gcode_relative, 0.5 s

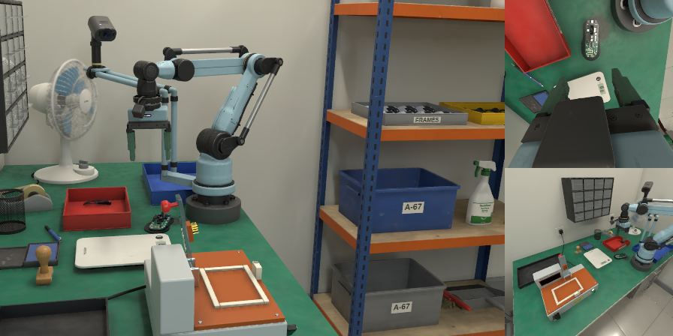R 193 -69 204, -6 1 -100, -59 80 4, 78. Camera 1308 862 549, -84 -48 -25, -50 86 4

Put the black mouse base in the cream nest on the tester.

G91 G1 X-29.8 Y1.2 Z-103.7 A-10.5 B10.7 C-9.5 S72.0
